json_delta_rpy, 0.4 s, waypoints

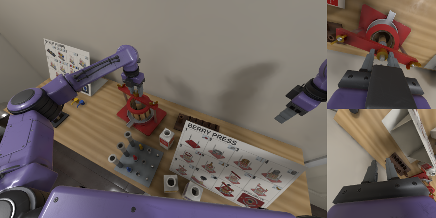R 420 -401 321, 0 0 -100, -65 76 0, 26. L 578 192 217, 0 0 -100, 28 96 0, 40. Base. Head 6 54. Camera 123 6 724, 58 6 -81, 10 -100 0

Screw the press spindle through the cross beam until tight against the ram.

{"right": {"position": {"x": -0.5, "y": 0.4, "z": 0.5}, "rotation": {"roll": 0.0, "pitch": 0.0, "yaw": 0.3}}, "left": {"position": {"x": -0.4, "y": 0.9, "z": -0.2}, "rotation": {"roll": 0.1, "pitch": -0.1, "yaw": -7.7}, "grip": 0.30}, "base": {"forward": -0.2, "left": 0.0, "turn_left": 0.0}, "head": {"pan": -0.3, "tilt": -0.3}}
